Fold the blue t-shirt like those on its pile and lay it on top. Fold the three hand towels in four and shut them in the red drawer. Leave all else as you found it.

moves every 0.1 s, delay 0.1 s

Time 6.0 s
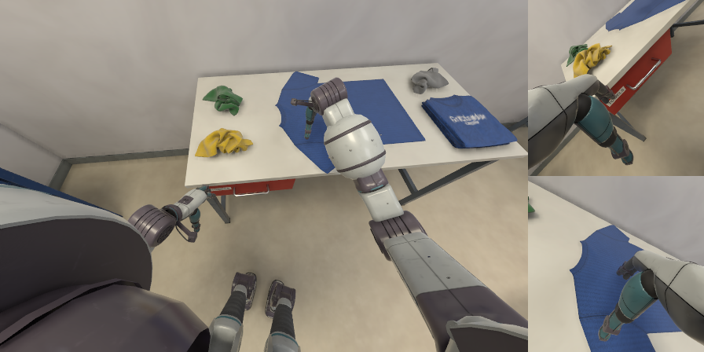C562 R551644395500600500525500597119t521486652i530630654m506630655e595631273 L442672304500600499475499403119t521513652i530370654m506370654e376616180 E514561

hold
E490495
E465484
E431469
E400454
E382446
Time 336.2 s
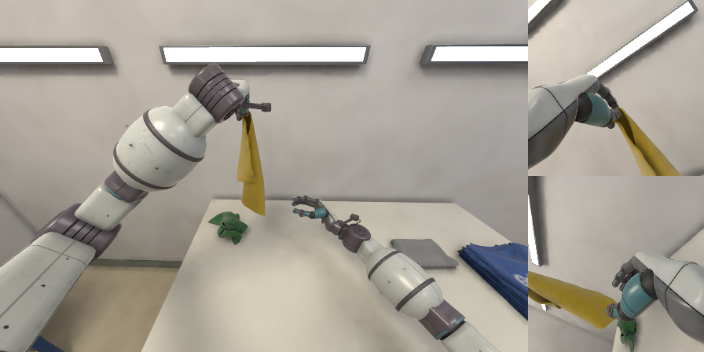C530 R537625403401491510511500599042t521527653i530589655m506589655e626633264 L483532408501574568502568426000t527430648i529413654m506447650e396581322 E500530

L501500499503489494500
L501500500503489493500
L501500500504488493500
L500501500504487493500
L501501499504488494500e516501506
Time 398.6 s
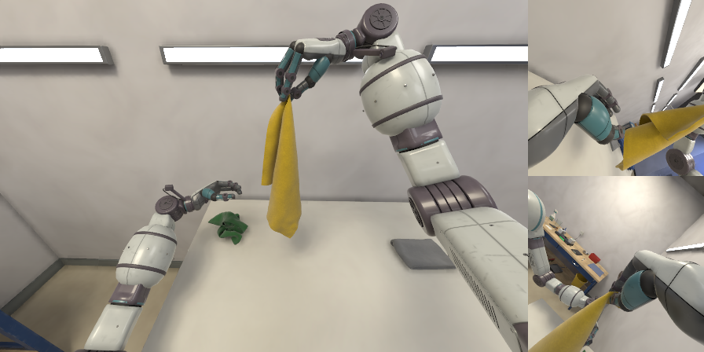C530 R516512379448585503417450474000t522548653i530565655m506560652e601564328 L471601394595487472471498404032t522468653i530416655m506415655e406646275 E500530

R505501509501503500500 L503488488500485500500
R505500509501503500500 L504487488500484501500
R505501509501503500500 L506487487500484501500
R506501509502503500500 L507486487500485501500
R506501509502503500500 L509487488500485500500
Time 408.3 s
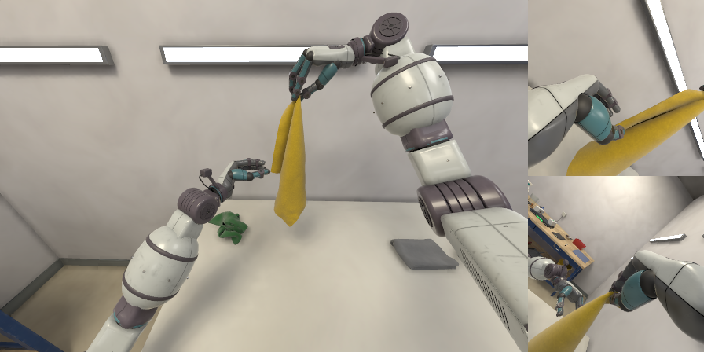C530 R526514397448583518415450486000t522548653i530565655m506560653e605563326 L500574393596499530530500404032t522468653i530416655m506416655e407646275 E500530

L522500506
L521500505
L516500504e513500507
L512500503
L506500502
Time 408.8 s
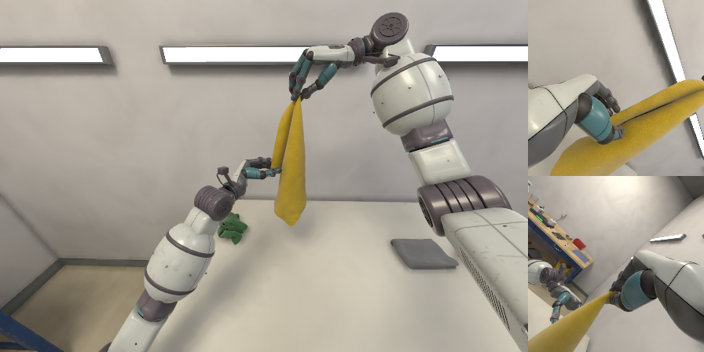C530 R526514397448583518415450486000t522548653i530565655m506560653e605563326 L510575396596500529529500404032t522468653i530416655m506416655e416647279 E500530

hold
hold
hold
Lt500499500i500502499m500502499
Lt500496500i500505499m500506499
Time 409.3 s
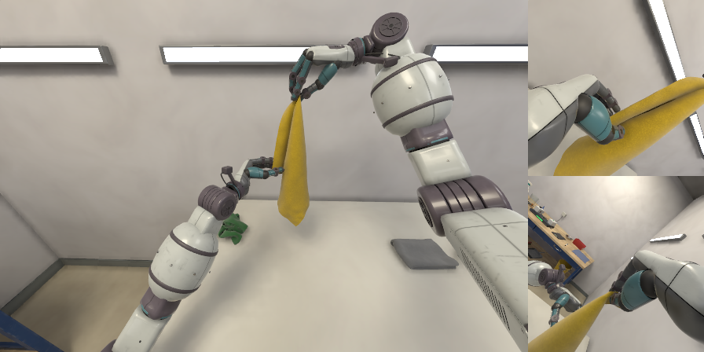C530 R526514397448583518415450486000t522548653i530565655m506560653e605563326 L512575396596500530530500404032t522468653i530416655m506416655e418647280 E500530

Li500505500
Lt500496500m500505500
Lt500496500i500503500m500504500
Li500505500m500504500
Lt499496500m500505500
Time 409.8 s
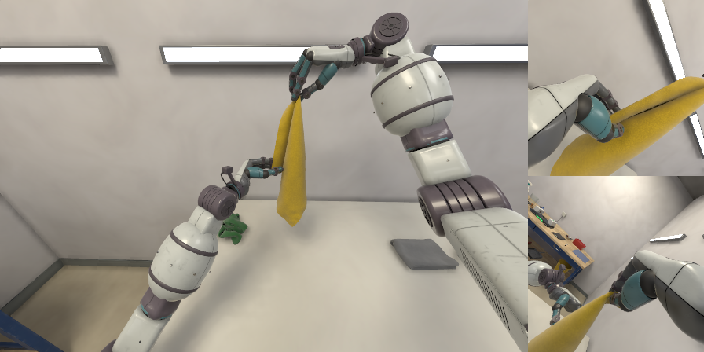C530 R526514397448583518415450486000t522548653i530565655m506560653e605563326 L512575396596500530530500404021t522463653i530421655m506423654e418647280 E500530

Lt499496500i500504500m500504500
Lt500496500i500505500m500504500
Lt500496500i500505500m500505500
Lt500496500i500505500
Lt500496500i500505500m500505500
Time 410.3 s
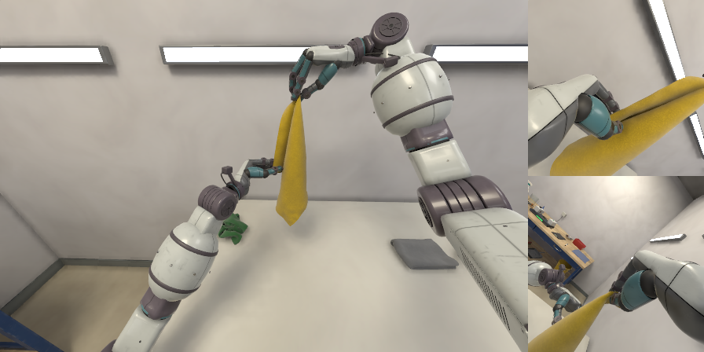C530 R526514397448583518415450486000t522548653i530565655m506560653e605563326 L512575396596500530530500404008t521457653i530429655m506429654e418647280 E500530

Lt500496500i500505500m500505500
Lt500496500i500506500m500505500
Lt500495500i500506499m500505500
Lt500494500i500506499m500504500
Lt500493498i500506498m500502499
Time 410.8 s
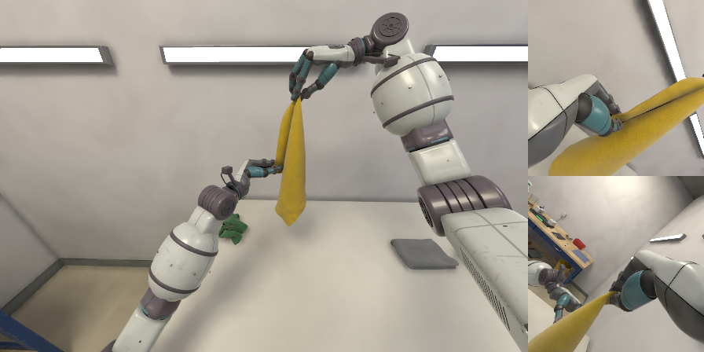C530 R526514397448583518415450486000t522548653i530565655m506560653e605563326 L512575396596500530530500404000t521455654i530434656m506436655e418647280 E500530

Lt502478492i499517494m501507496
Lt504465485i498526489m501512494
Lt505460482i498529487m501514493
hold
Lm502511494
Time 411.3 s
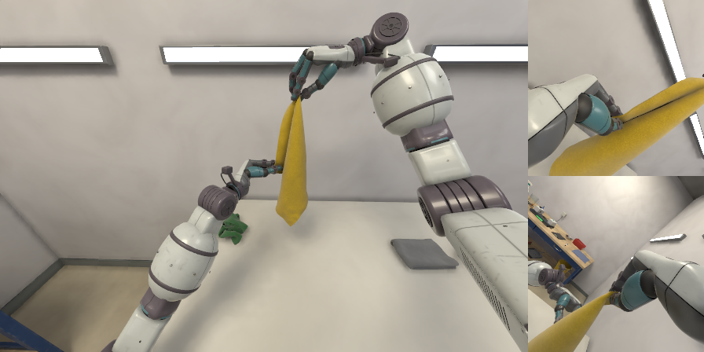C530 R526514397448583518415450486000t522548653i530565655m506560653e605563326 L512575396596500530530500404000t521454654i531437655m505440654e418647280 E500530

hold
hold
hold
hold
hold
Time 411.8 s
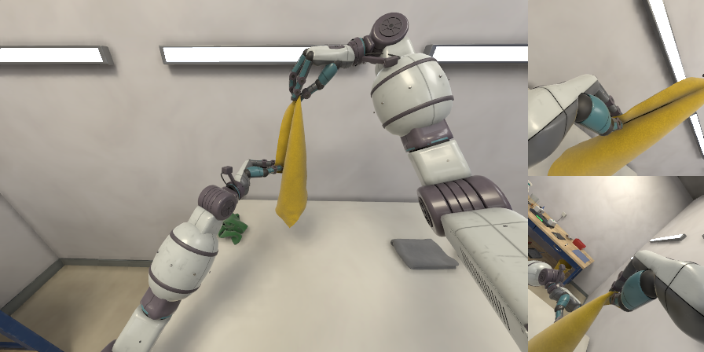C530 R526514397448583518415450486000t522548653i530565655m506560653e605563326 L512575396596500530530500404000t521454654i531437655m506440654e418647280 E500530

hold
hold
hold
hold
hold
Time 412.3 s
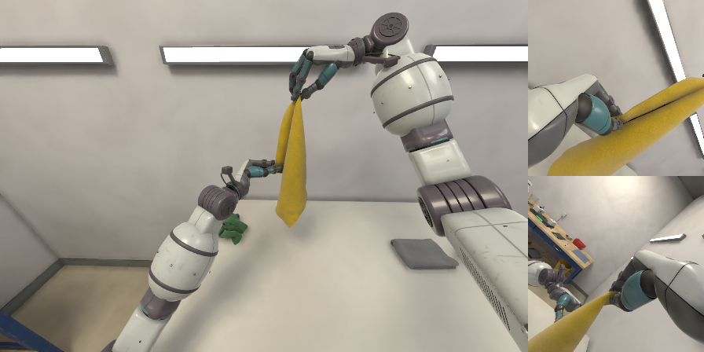C530 R526514397448583518415450486000t522548653i530565655m506560653e605563326 L512575396596500530530500404000t521454654i531437655m506440654e418647280 E500530

hold
hold
hold
hold
hold
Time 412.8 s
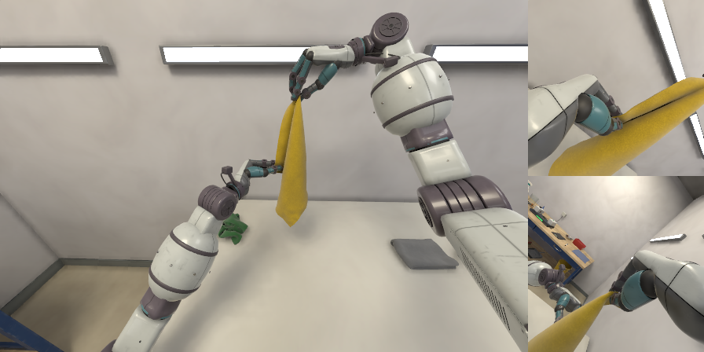C530 R526514397448583518415450486000t522548653i530565655m506560653e605563326 L512575396596500530530500404000t521454654i531437655m506440654e418647280 E500530

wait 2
R501502496501501499500 L501501502501502502500
R503504492502501498500 L503502504503504504500
R504506488503501498500 L505502506506506506500
R505508485503502498500e516509490 L506502508508508508500
R505509484503502498500e518509489 L506503509508509509500
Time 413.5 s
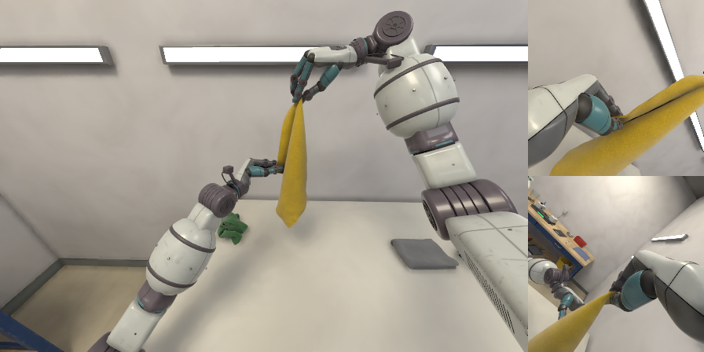C530 R527516394450584521413452486000t522548653i530565656m506560653e608565324 L514575398597503525524507403000t521454654i531437655m506440654e412643283 E500530

R505509484503502498500 L506502509508509509500
R505511484503502497500 L507503508508509509500
R505509484504502497500 L507501508509508509500
R505510485504501498500 L506501508508508509500
R505512485503501498500 L507501507508509509500
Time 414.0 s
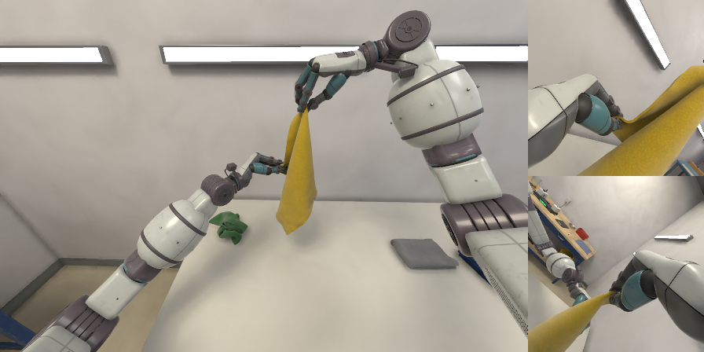C530 R530521386455585529410457487000t522548653i530565656m506560653e617570318 L518577402598517511506525403000t521454654i531437655m506440654e395625295 E500530

R505511485503502497500 L507499507508509509500
R505511485504502497500 L506499508508509509500
R504512485504502497500 L506499507508508509500
R504513486503502497500 L507498507508508509500
R504512486503501498500 L509499506508509509500
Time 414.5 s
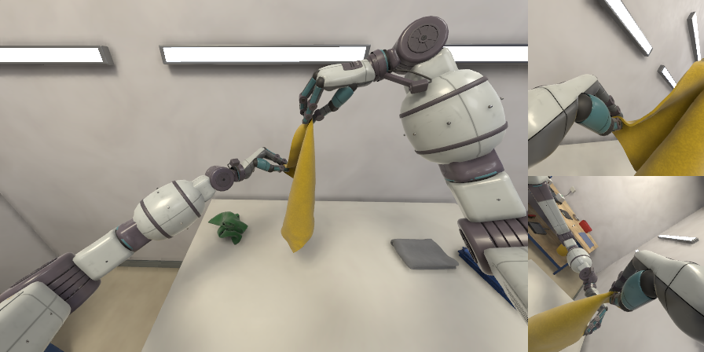C530 R533527378461584537408463487000t522548653i530565656m506560653e625576312 L521578405595532499486538409000t521454654i531437655m506440654e386603306 E500530

R505512486503501498500 L509498506508509509500
R505513486503502497500 L509499506508508509500
R504514487504502497500 L509497505509508509500
R504514487504502497500 L509498504509509509500
R504514487503502498500 L508498504508509509500
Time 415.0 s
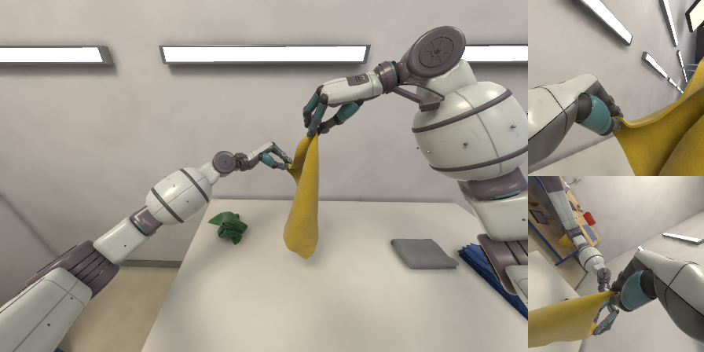C530 R535534371466583544406468488000t522548653i530565656m506560653e631580305 L526578408587548491465548419000t521454654i531437655m506440654e395601313 E500530

R505513488503502498500 L509498504508508509500
R504515488503501497500 L509498505508508509500
R504515488504501497500 L510498504508509509500
R504515488504502497500 L509496503508508509500
R504515488503502497500 L510496503508508509500
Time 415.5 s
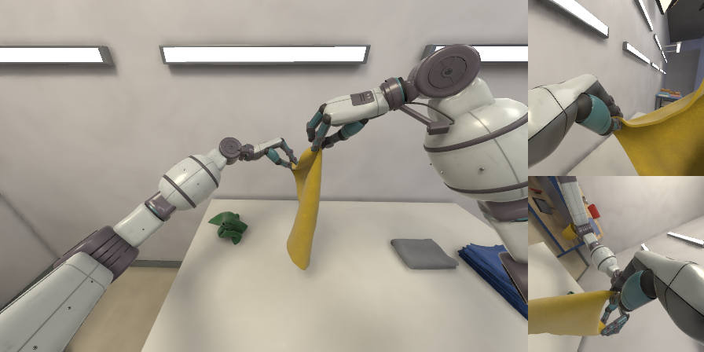C530 R538542365472581551404474489000t522548653i530565656m506560653e638585297 L530577410576563486445552435000t521454654i531437655m506440654e404596320 E500530

R503515488503502498500 L510496503508508509500
R504516489504502498500 L510496502508508509500
R504516489504502497500 L509496502508508509500
R504516490503502497500 L510495501508509509500
R504516490503502497500 L510496500508509509500
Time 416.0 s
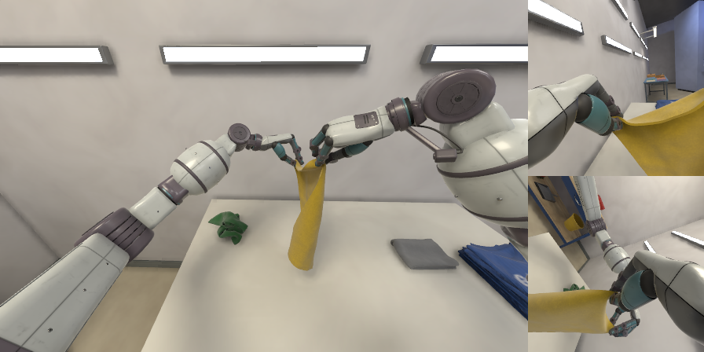C530 R540551359478579558403479492000t522548653i530565656m506560653e644588287 L535576411563577486428550452000t521454654i530437655m506440654e413587327 E500530

R504516490504502497500 L510496500509508509500e514478511
R503517491504502497500 L509496500509508509500
R503517491504502498500 L510495499508509509500
R504517491504502498500 L510496499508508510500
R504517491503501497500 L511494499508508509500
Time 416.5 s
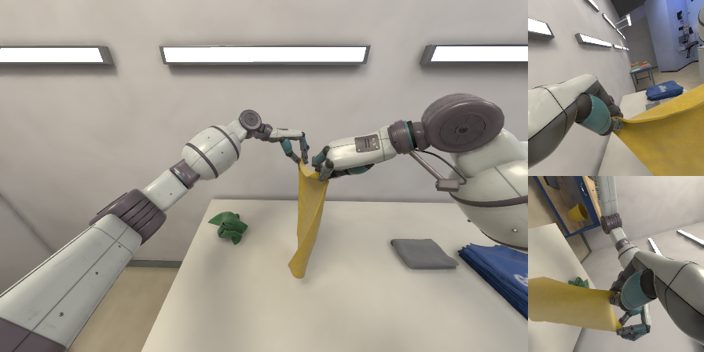C530 R542560354485575564401485495000t522548653i530565656m506560653e649591278 L539575411547588490414543473000t521454654i530437655m506440654e422576333 E500530

R504517492503502497500 L510494498508508509500
R503518492503502497500 L510495498508509509500
R503517492504502497500 L510495498508508509500
R503514494 L508495498507506507500
R502510495502501499500 L506497498505505505500
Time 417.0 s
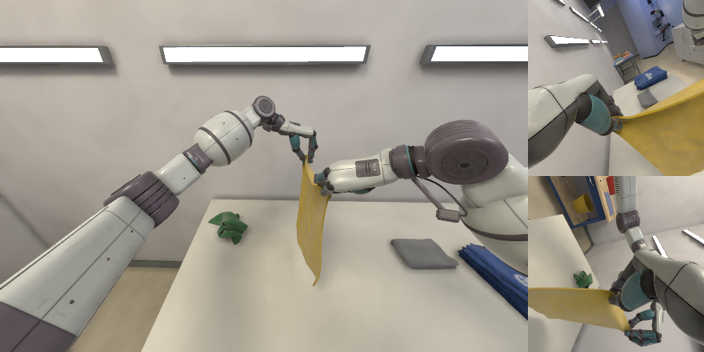C530 R544569350491571569401490497000t522548653i530565656m506560653e654593267 L544572410531595497405531492000t521454654i530437655m506440654e431566336 E500530

R500505497 L502499500503503503500
L500499501
hold
hold
R500499499
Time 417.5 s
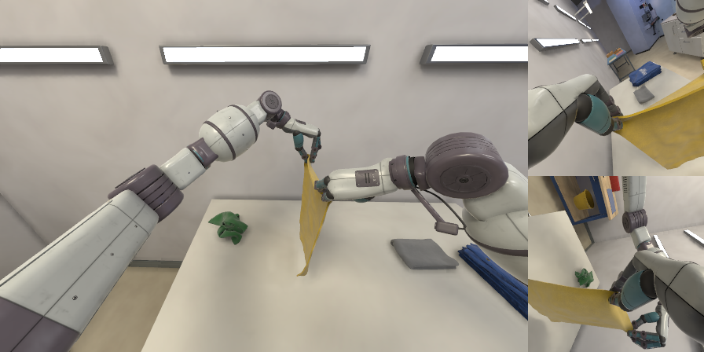C530 R545572349492570571400491498000t522548653i530565656m506560653e655594264 L545571410526597501403526499000t521454654i530437655m506440654e433563337 E500530

hold
hold
hold
hold
hold
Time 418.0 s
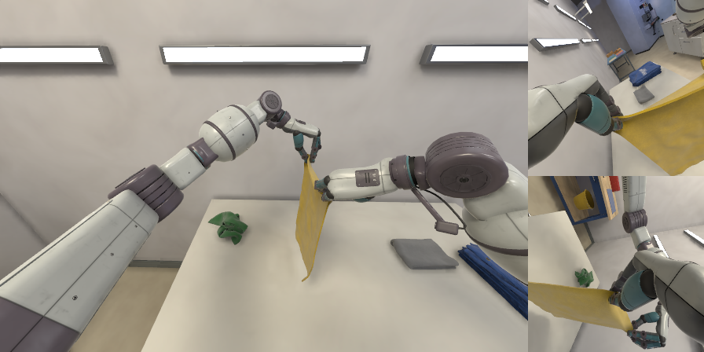C530 R545572350492570571400491498000t522548653i530565656m506560653e655594264 L545571410526597501403526499000t521454654i530437655m506440654e433563337 E500530

hold
hold
hold
hold
hold
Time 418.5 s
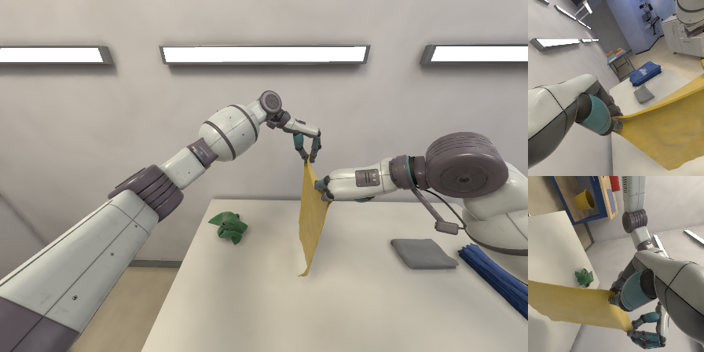C530 R545572350492570571400491498000t522548653i530565656m506560653e655594264 L545571410526597501403526499000t521454654i530437655m506440654e433563337 E500530

hold
hold
hold
hold
hold
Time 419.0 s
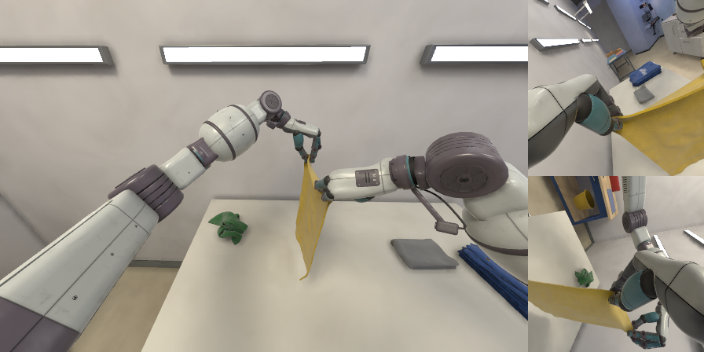C530 R545572350492570571400491498000t522548653i530565656m506560653e655594264 L545571410526597501403526499000t521454654i530437655m506440654e433563337 E500530

hold
hold
hold
hold
hold
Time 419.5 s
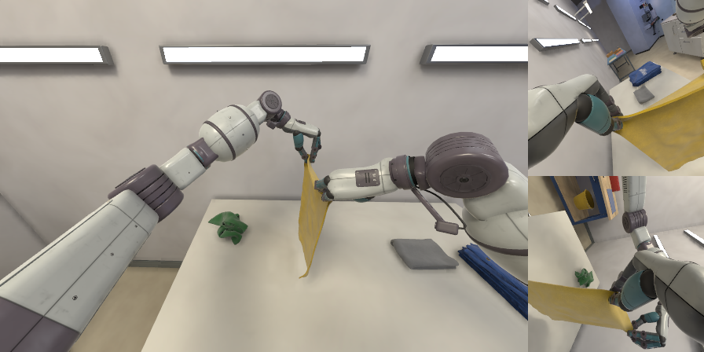C530 R545572350492570571400491498000t522548653i530565656m506560653e655594264 L545571410526597501403526499000t521454654i530437655m506440654e433563337 E500530

hold
hold
hold
hold
hold
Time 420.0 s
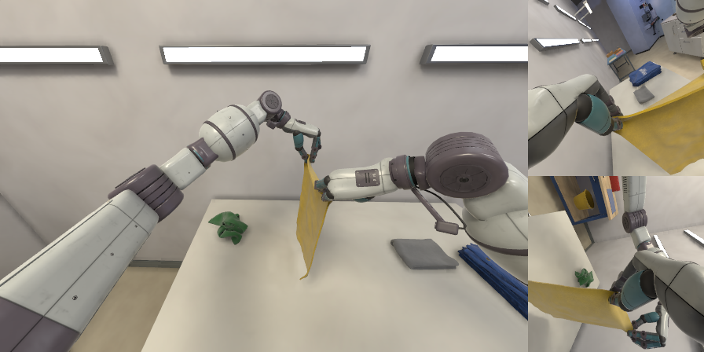C530 R545572350492570571400491498000t522548653i530565656m506560653e655594264 L545571410526597501403526499000t521454654i530437655m506440654e433563337 E500530

hold
hold
hold
hold
hold
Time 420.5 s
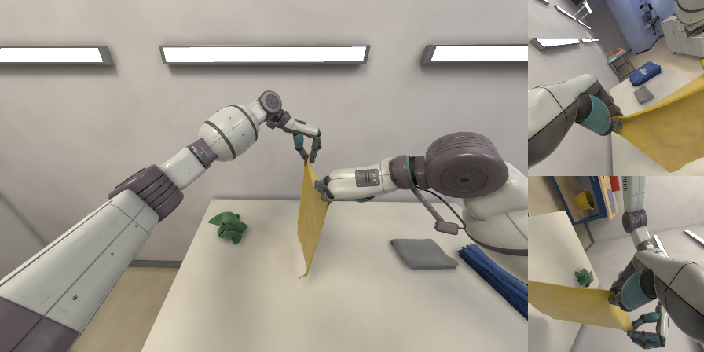C530 R545572350492570571400491498000t522548653i530565656m506560653e655594264 L545571410526597501403526499000t521454654i530437655m506440654e433563337 E500530

hold
hold
R500501499 L500501501
R500507499500500499500 L500505501
R499514499500500498500 L500511501500500498500
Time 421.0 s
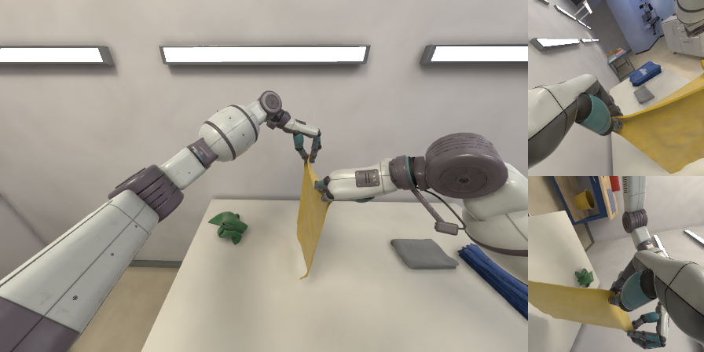C530 R545572350492570571400491498000t522548653i530565656m506560653e655594264 L545572410526597501403526499000t521454654i530437655m506440654e433563337 E500530

R499521499499500498500 L499517501500500497500
R497526500499500497500 L496522501500499496500e490517496
R488525500500500496500 L488522501500499496500
R478521499500500495500 L477521502500500495500
R472519499 L471520502500500495500
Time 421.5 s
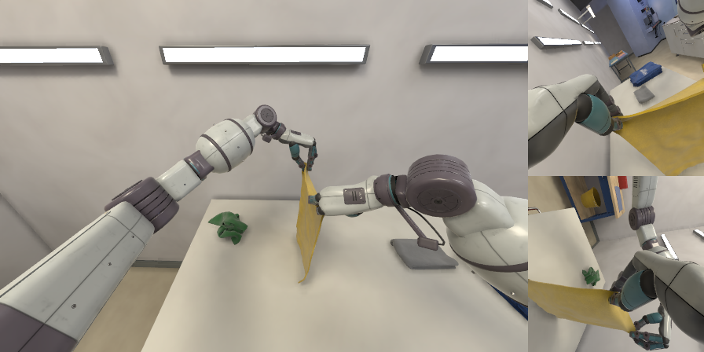C530 R542584350496570571400497498000t522548653i530565656m506560653e654598262 L542582410531595501405531498000t521454654i530437655m506440654e429571335 E500530

R471518500499500498500 L470520502500500496500
R472517499 L472518501500500497500
R473517499500500499500 L473518501500500497500
R474518499 L474519501e480513491
R475519499 L474519501e481510492
